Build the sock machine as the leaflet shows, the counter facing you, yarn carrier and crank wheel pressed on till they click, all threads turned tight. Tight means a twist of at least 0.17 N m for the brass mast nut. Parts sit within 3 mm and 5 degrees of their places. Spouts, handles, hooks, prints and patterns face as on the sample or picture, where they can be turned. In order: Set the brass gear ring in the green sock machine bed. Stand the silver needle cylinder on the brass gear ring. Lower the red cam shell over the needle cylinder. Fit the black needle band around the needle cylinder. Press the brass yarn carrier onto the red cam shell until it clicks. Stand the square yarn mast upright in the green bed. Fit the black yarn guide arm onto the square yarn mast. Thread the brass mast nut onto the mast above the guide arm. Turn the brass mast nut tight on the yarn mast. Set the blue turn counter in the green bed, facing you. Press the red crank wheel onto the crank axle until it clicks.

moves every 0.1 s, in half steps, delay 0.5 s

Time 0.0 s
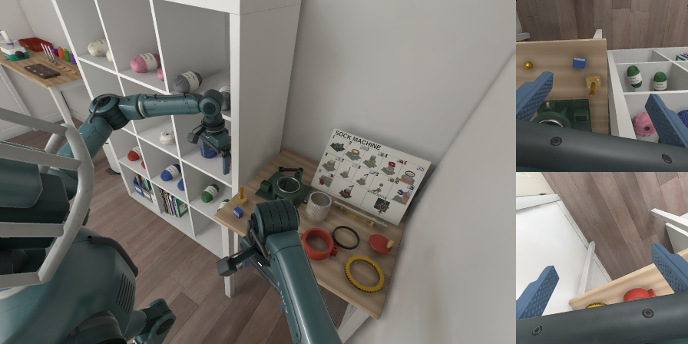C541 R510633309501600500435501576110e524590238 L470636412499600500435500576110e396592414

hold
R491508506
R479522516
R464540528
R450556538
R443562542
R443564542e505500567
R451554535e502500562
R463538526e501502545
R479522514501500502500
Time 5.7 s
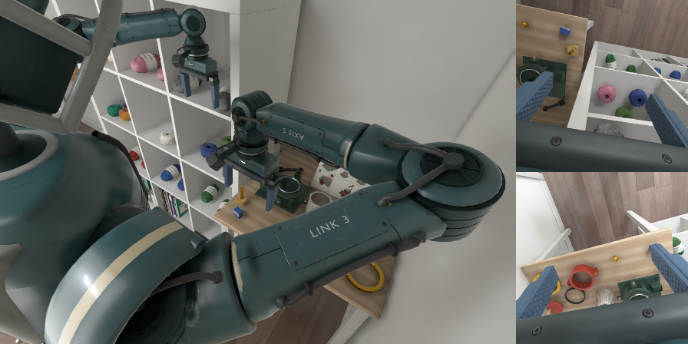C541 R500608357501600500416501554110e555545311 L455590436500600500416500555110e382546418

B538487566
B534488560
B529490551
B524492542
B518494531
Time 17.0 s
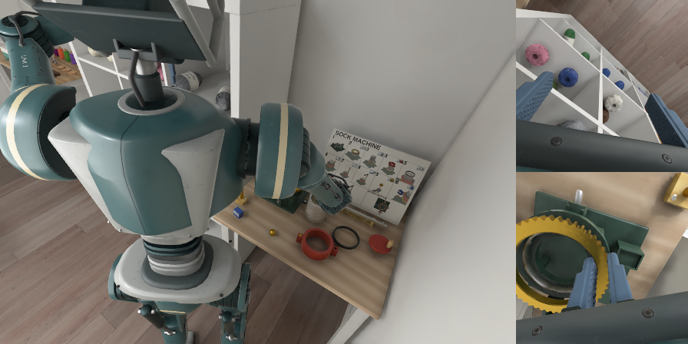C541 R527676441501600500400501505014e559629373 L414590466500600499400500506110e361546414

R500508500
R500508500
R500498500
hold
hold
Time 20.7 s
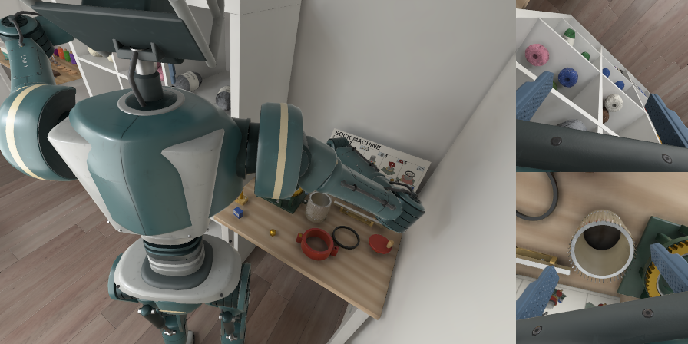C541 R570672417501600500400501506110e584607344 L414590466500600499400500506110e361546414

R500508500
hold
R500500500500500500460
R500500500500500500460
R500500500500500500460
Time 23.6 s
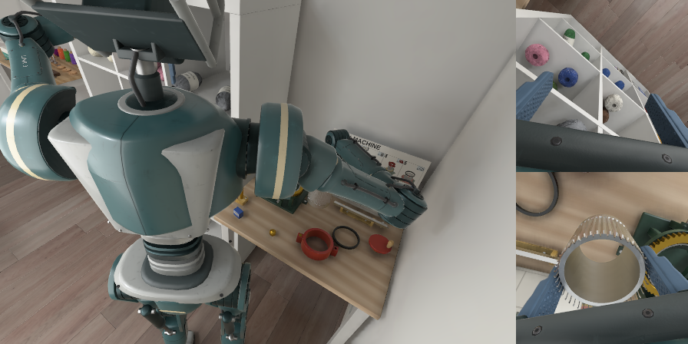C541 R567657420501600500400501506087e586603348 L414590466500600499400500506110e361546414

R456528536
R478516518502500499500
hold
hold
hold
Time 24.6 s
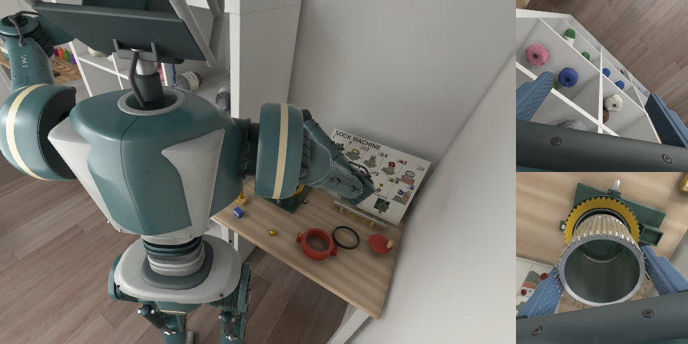C541 R541659440502600501400502506087e571617373 L414590466500600499400500506110e361546414

R501508498
R502508499
R500510500
R500510500
R500508500
R500508500
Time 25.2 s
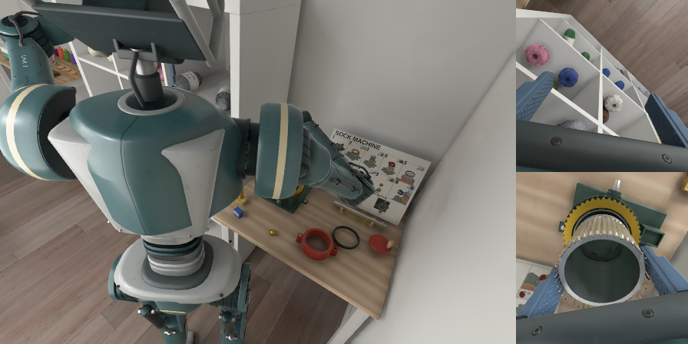C541 R541661440501600500400501506087e571618372 L414590466500600499400500506110e361546414

R499510498
R500510500
R500508500
R500508500
R500514500
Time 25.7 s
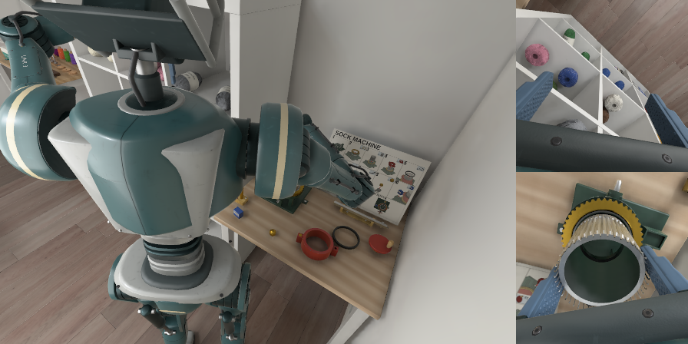C541 R542663440501600500400501506087e571618372 L414590466500600499400500506110e361546414

R500518500
R501500502
hold
hold
hold
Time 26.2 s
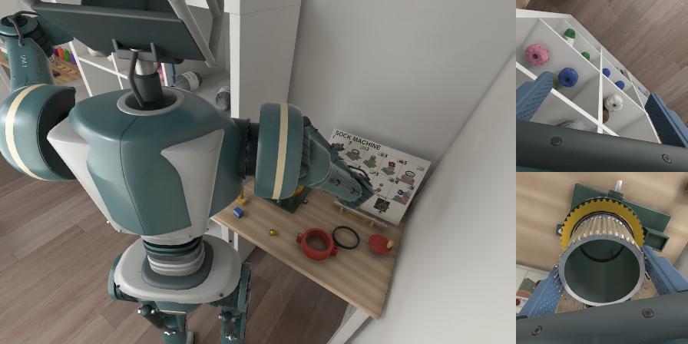C541 R542665440501600501400501506087e571619371 L414590466500600500400500506110e361546414

R500500500
hold
R500502500500500500510
hold
hold
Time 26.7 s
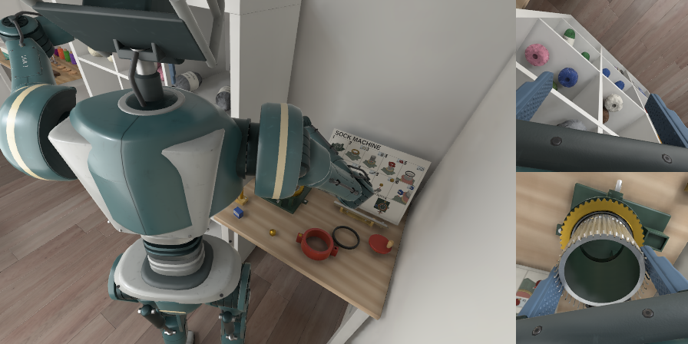C541 R542665440501600500400501506087e571619371 L414590466500600499400500506110e361546414

R500500500
R500492500
R500474500
R500458500500498500500
R502452499500494500500
R504460493500484500500e523468502
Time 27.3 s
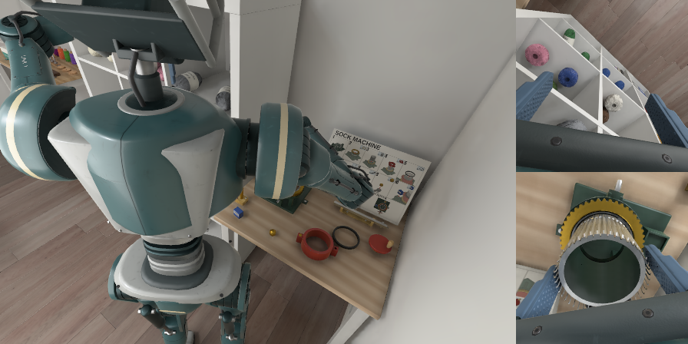C541 R542665440501600500400501506097e571619371 L414590466500600499400500506110e361546414

R513482470500462500500e540458479
R525508444500446500513e549458448
R535530421501446502500
R544540406501452502500
R545544404500460500500
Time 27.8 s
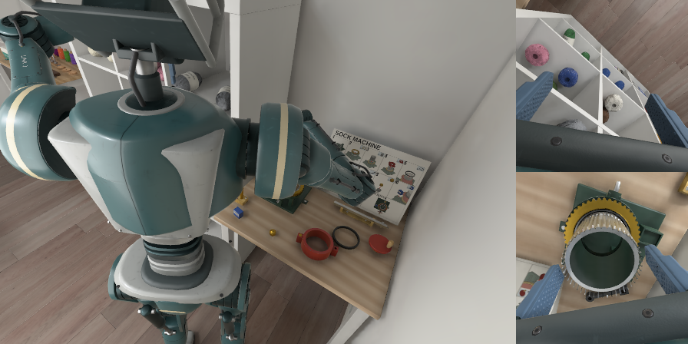C541 R542656440501600501400501502097e573615373 L414590466500600499400500506110e361546414

R543544404500464500500
R543546404500462500500
R543548404500458500500
R543548404500454500500
R543548404500450500500
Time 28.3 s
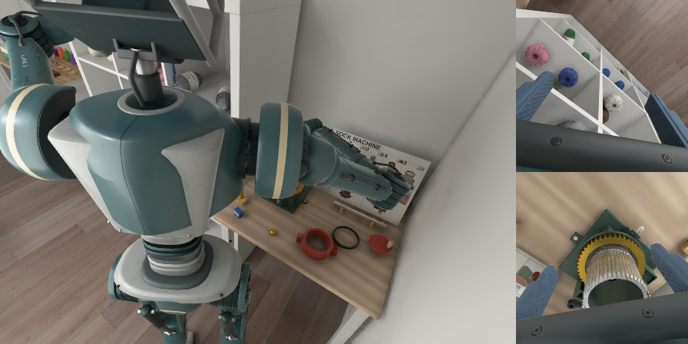C541 R550662420501600501409501458110e587599352 L414590466500600499400500506110e361546414

R542544408502450499500
R539540418502456499500
R529532435500466500500
R520522458500478500500
R509510479500490500500
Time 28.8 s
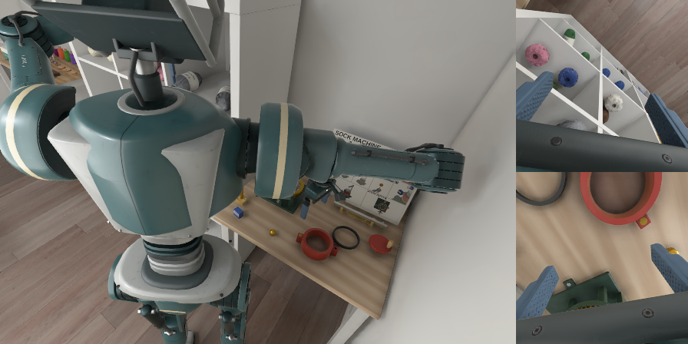C541 R561674394501600501433501425110e593570346 L414590466500600499400500506110e361546414

hold
hold
hold
hold
R500520500498498499500
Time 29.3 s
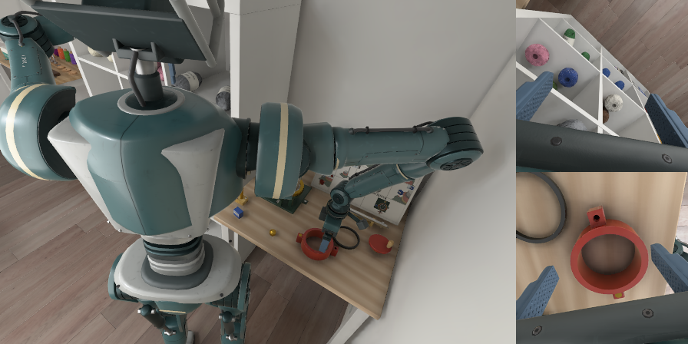C541 R569683376500600501461501408110e592563347 L414590466500600499400500506110e361546414

R500540500
R498548501
R496544501
R488534503
R483522506
R480514509
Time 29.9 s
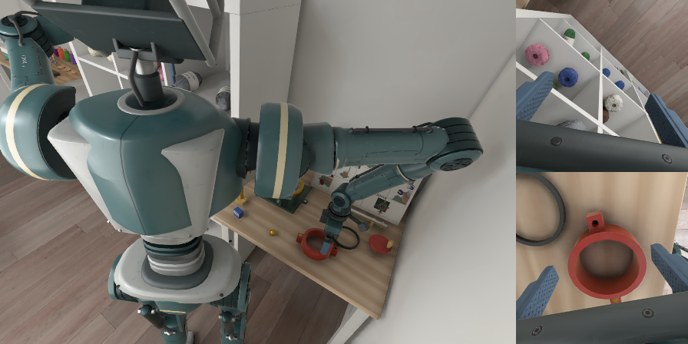C541 R569686376501600500462501407110e593568346 L414590466500600499400500506110e361546414

R480508509
R487504505
R495500503
hold
R500500500500500500460
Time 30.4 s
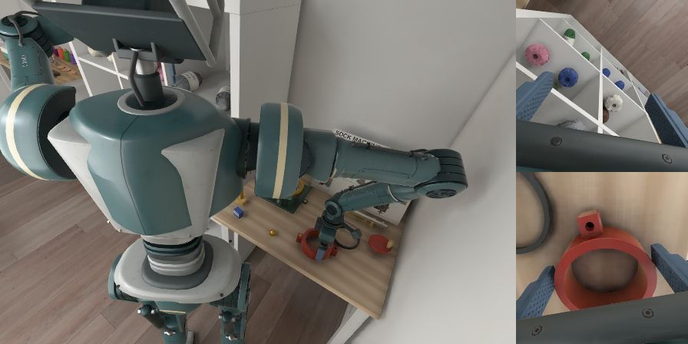C541 R566695377501600500462501407110e592580342 L414590466500600499400500506110e361546414

R500500500500500500460
R500500500500500500460
hold
hold
hold
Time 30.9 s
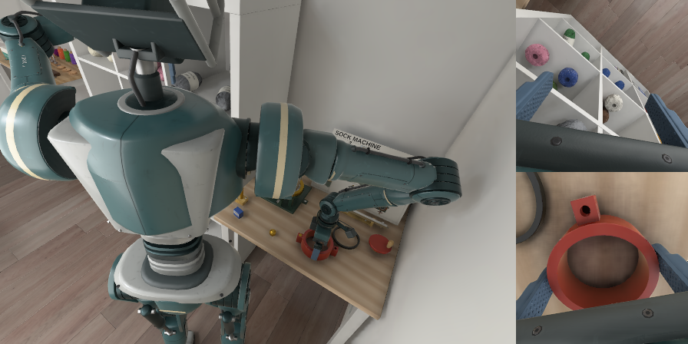C541 R564696378501600500462501407110e592582342 L414590466500600499400500506110e361546414

R498478507499498502500
R494454516
R484432543
R471418565501502502500
R469410578
R469410580501502502500
R473406577501504504500
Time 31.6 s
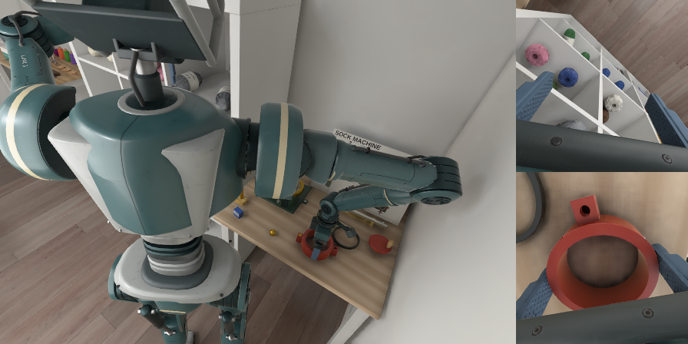C541 R564693379500600500463500407109e592578343 L414590466500600499400500506110e361546414

R477402572503504505500
R483396569508506506500
R485400568508508508500
R478424582507510504500e492574525
R469454595504510501500e473638557
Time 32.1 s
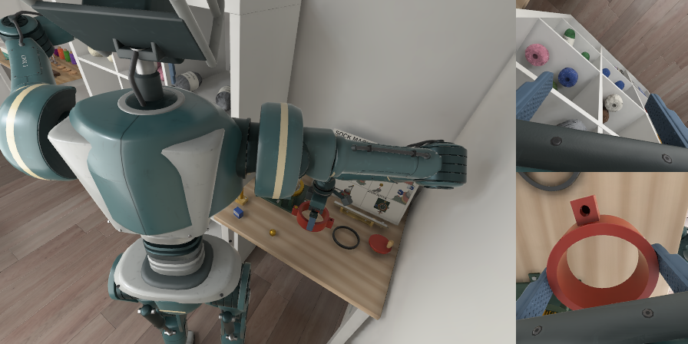C541 R557671397499600500461499408109e593575345 L414590466500600499400500506110e361546414

R459484606499510498500e450648594
R454508603495512495500e436610614
R457522581494510491500e441568600
R470526553491508490500
R488518524
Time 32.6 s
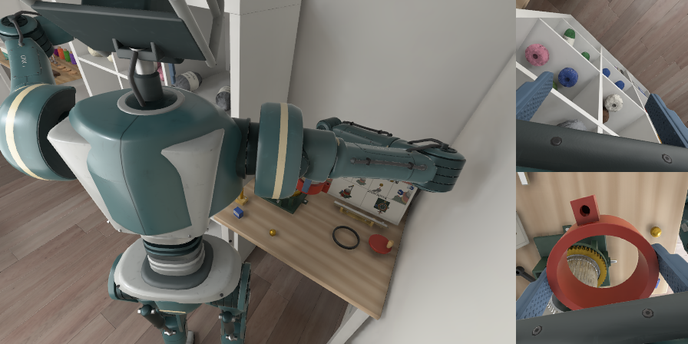C541 R552647418495600505454502411109e590590352 L414590466500600500400500506110e361546414

R496506507
hold
hold
R499510498501502498500
R501520498501504498500
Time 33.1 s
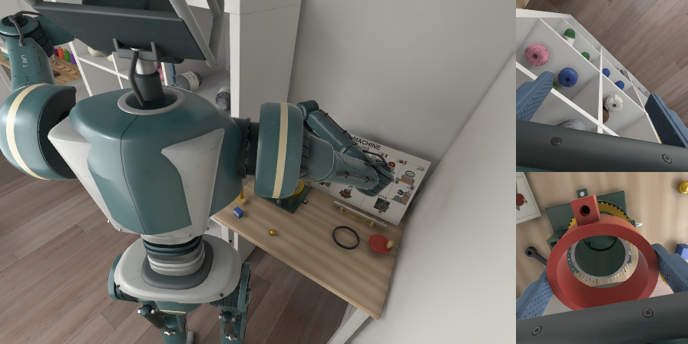C541 R542650439500600499446500416109e577608374 L414590466500600499400500506110e361546414

R499522498
R500520500
R500522500
R500522500
R500528500
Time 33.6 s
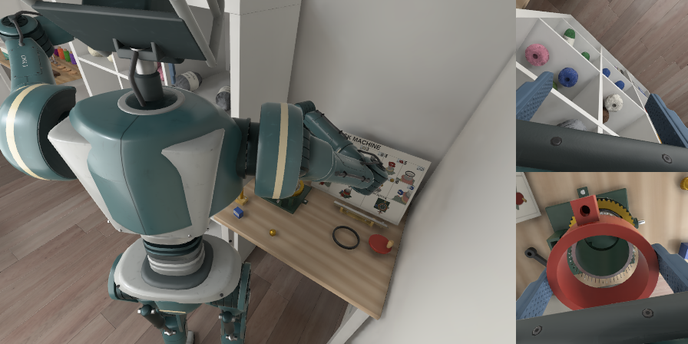C541 R542652439502600500445501416109e577609374 L414590466500600499400500506110e361546414

R500536500
R498540499
R498540499
R500538500
R500536500
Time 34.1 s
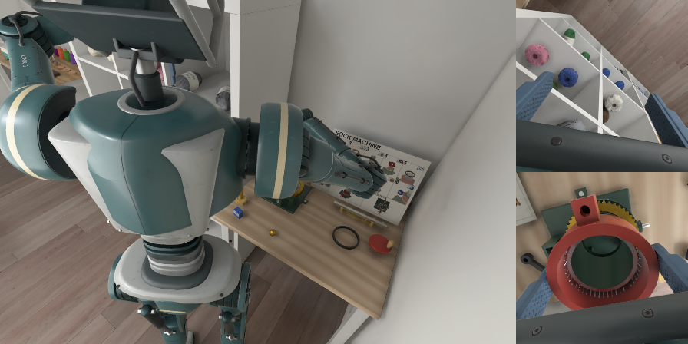C541 R542659439502600500445501417109e576611373 L414590466500600499400500506110e361546414

R500528500
R499518498
R500514500
R500512500
hold
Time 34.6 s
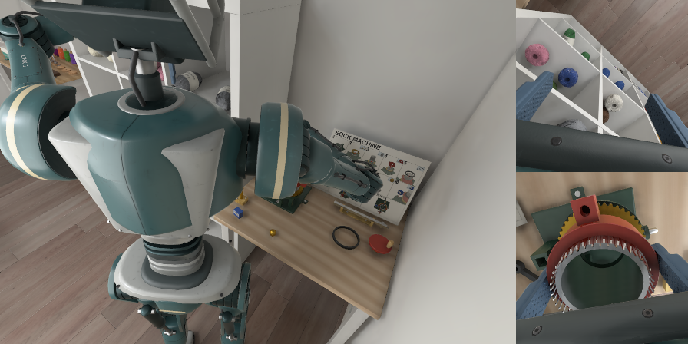C541 R542670439502600500445501417109e574614371 L414590466500600499400500506110e361546414

hold
hold
R500498500
hold
hold
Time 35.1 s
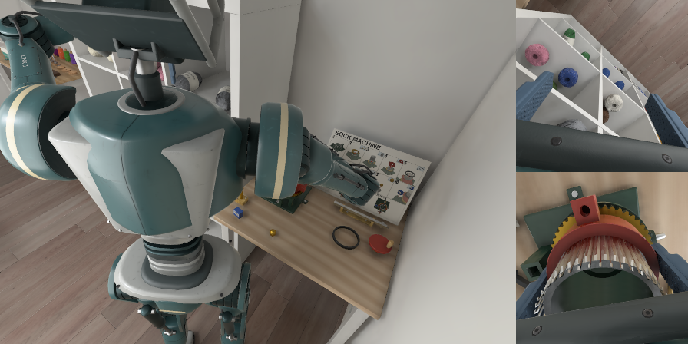C541 R542675439502600500445501417109e573616371 L414590466500600499400500506110e361546414

hold
hold
R501498502502500499510
hold
R500500500500500500500
R501488498
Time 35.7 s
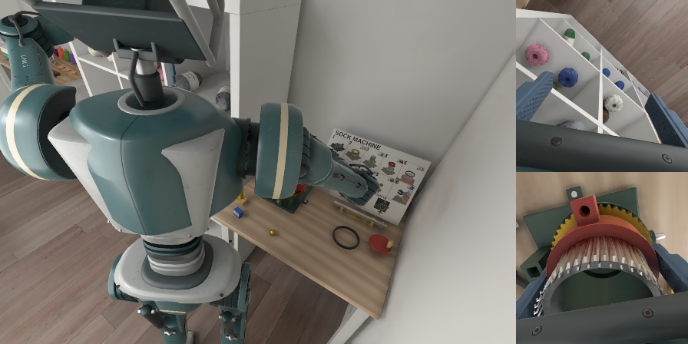C541 R542675439502600500445501417109e573616371 L414590466500600499400500506110e361546414

R505468495
R507450494
R507442494
R512446491
R521454484
R540482465
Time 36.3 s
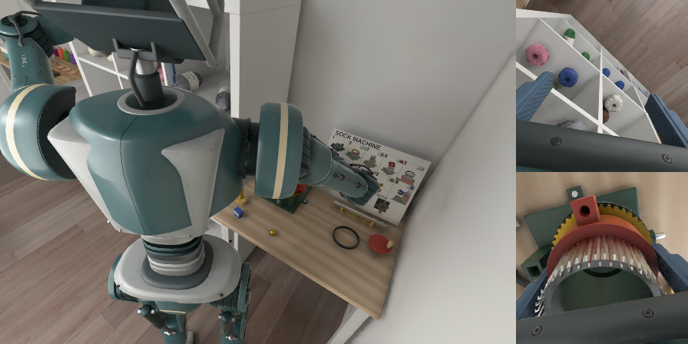C541 R543673439502600501445501416110e574614371 L414590466500600499400500506110e361546414

R564518442500502500500
R577542429
R583552421
R583552423
R583554423
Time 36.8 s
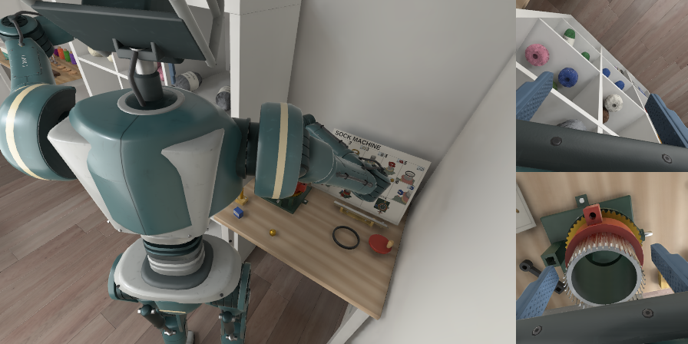C541 R547660436502600501445502417110e580607366 L414590466500600499400500506110e361546414

R583554423502502499500
R581556423
R578554426
R580554426
R568544437
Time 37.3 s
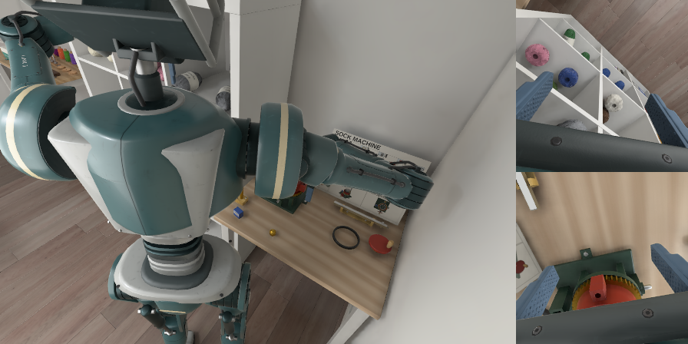C541 R568672415502600501445501417110e591589347 L414590466500600499400500506110e361546414

R551534452
R530520472
hold
R502502499
hold
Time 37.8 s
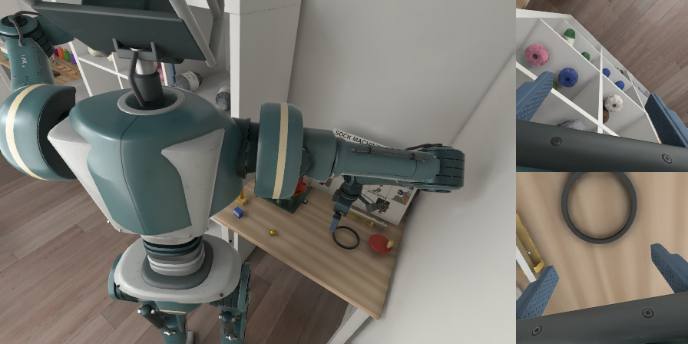C541 R589686394501600501444502417110e593575345 L414590466500600499400500506110e361546414

hold
R498512501
R498530501499498502500
R498542501
R500542500
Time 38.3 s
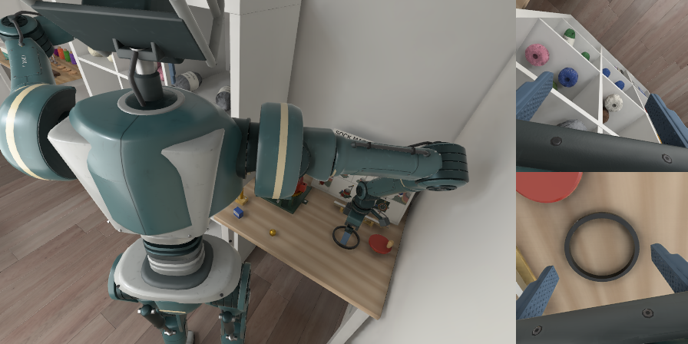C541 R595690389501600501444502417110e593575344 L414590466500600499400500506110e361546414

R500532500
hold
hold
R500498500499500498460
R500500500500500500460
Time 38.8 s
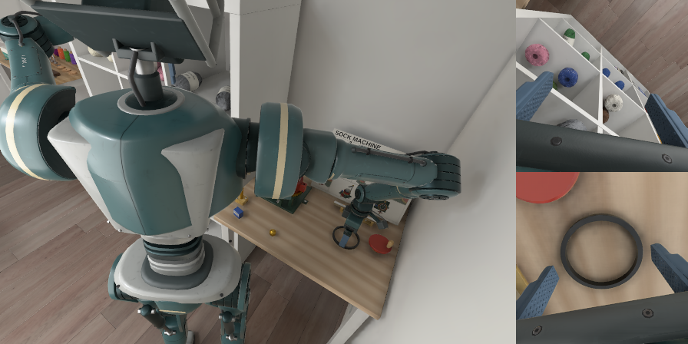C541 R594697389500600500445500416110e591584343 L414590466500600499400500506110e361546414

R500500500500500500460
R500500500500500500460
R500500500500500500490
R500500500500500500490
R500500500500500500490
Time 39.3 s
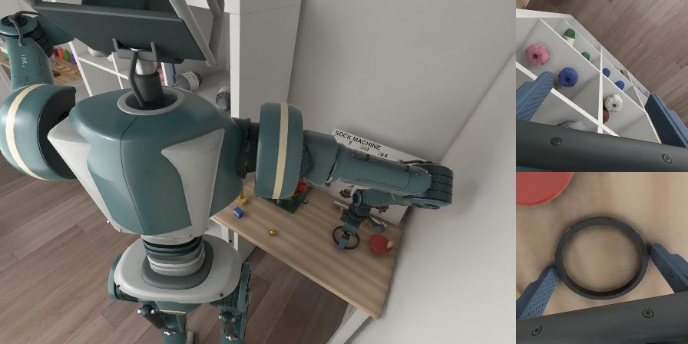C541 R594700389501600500445501416103e591586343 L414590466500600499400500506110e361546414

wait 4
R499476502
R492450508
R475428525
R457416540
R443412552
R436416558
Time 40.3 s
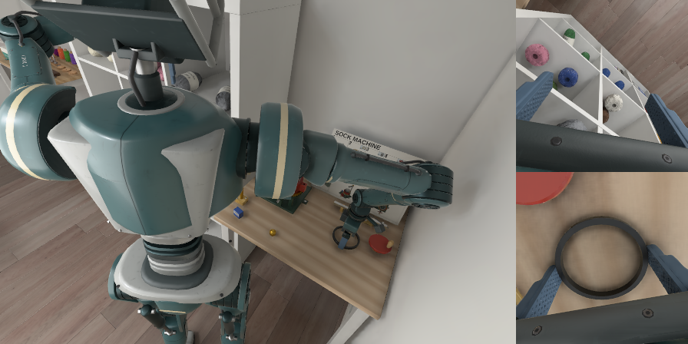C541 R594699389501600500445501416100e591584343 L414590466500600499400500506110e361546414

R434420563498498501500
R430422566
R428424566
R430424566
R428424566
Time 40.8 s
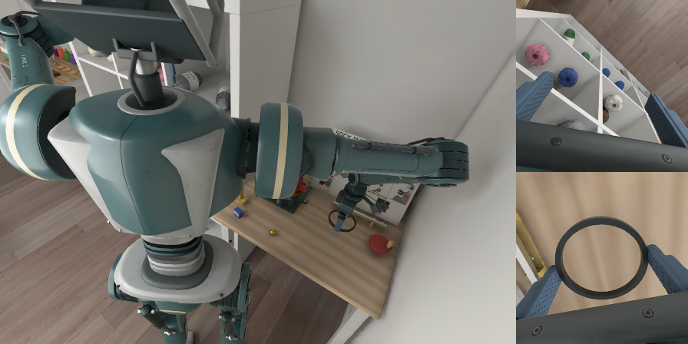C541 R584678399501600501445501416100e593572345 L414590466500600499400500506110e361546414

R426428567
R423434570500498500500
R422448572
R427486569
R433524561
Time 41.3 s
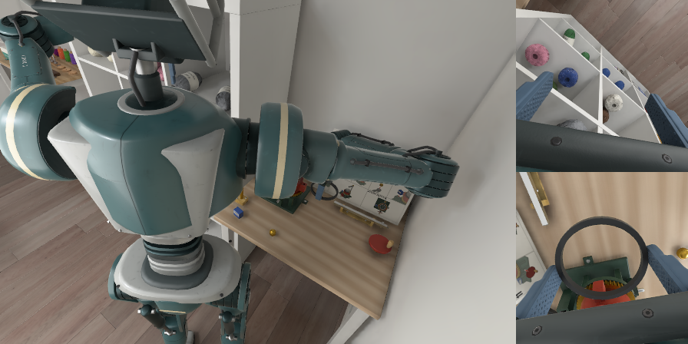C541 R565657417501600500445501416100e590589350 L414590466500600499400500506110e361546414

R456548538
R483550515
R498534501
hold
hold
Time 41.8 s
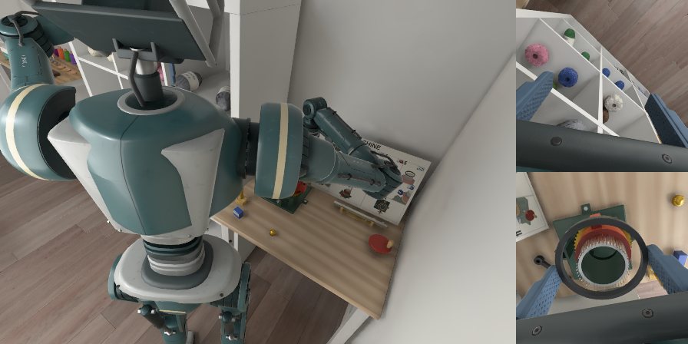C541 R545646436501600500446501416100e577608373 L414590466500600499400500506110e361546414

hold
R500510500
R501520502
R501526502501500502500
R500524500
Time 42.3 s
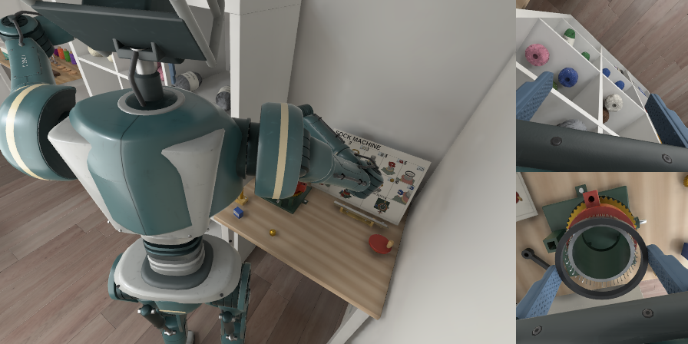C541 R541654440501600500446501416100e575611374 L414590466500600499400500506110e361546414

R499524498
R500526500
R500526500
R500526500
R500524500
